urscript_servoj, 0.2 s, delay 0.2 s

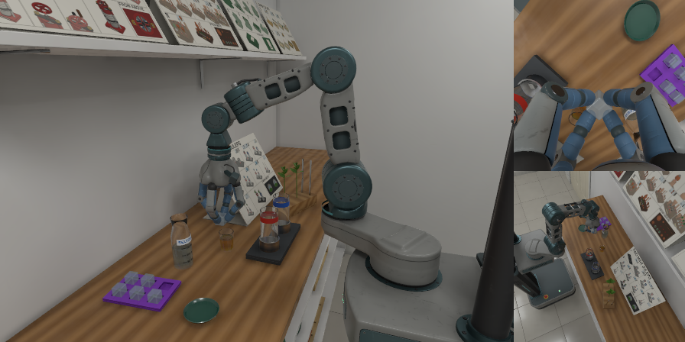R joints 32 -42 2 117 -1 59 10, 516 -25 185, 3 1 -100, 100 3 3, 22, tips 0 -21 156, 21 0 157, 0 20 157, -20 0 157. Torso joints 582. Base. Camera 148 696 564, 32 -90 -31, -94 -33 -2
servoj([0.5549, -0.7411, 0.0323, 2.0470, -0.0128, 1.0295, 0.1714])
rq_move(220)
set_thumb([0.000, -0.021, 0.156])
set_index([0.021, 0.000, 0.157])
set_middle([0.000, 0.020, 0.157])
set_ring([-0.020, 0.000, 0.157])
set_torso([0.582])
set_base([0.000, 0.000, 0.0000])

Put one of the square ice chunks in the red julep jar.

servoj([0.7317, -0.7163, -0.1312, 2.1328, -0.0026, 1.1267, -0.0078])
rq_move(243)
set_thumb([0.000, -0.015, 0.153])
set_index([0.010, 0.000, 0.151])
set_middle([0.000, 0.009, 0.151])
set_ring([-0.009, 0.000, 0.152])
set_base([0.000, 0.000, 0.0001])
